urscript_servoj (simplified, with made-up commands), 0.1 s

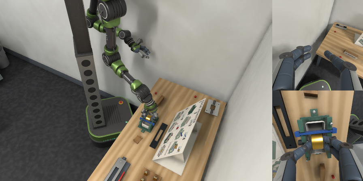R joints 67 -15 102 17 -53 151, 232 -520 72, -4 4 -100, -71 70 5, 23, tips 0 -21 144, 12 20 147, -12 20 146. L joints -50 -29 123 25 -34 86, 358 -59 239, 77 -27 -57, -33 -94 0, 34, tips 0 26 145, 12 -25 147, -12 -25 147. Torso joints 764. Base. Camera -84 -1281 1229, 19 65 -74, 96 -27 1
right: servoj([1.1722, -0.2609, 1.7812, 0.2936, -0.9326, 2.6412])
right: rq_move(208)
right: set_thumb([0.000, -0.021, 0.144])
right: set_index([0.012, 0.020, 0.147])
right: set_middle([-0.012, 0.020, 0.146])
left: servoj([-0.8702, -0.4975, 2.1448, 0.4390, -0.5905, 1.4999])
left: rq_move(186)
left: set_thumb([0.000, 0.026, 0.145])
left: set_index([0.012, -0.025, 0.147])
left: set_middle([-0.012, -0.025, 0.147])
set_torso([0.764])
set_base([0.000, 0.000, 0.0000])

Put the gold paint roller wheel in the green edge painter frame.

right: servoj([1.1736, -0.2602, 1.7784, 0.2953, -0.9310, 2.6356])
right: rq_move(212)
right: set_thumb([0.000, -0.022, 0.145])
left: servoj([-0.8707, -0.4980, 2.1446, 0.4387, -0.5895, 1.5002])
left: set_thumb([0.000, 0.026, 0.146])
set_base([0.000, 0.000, 0.0001])
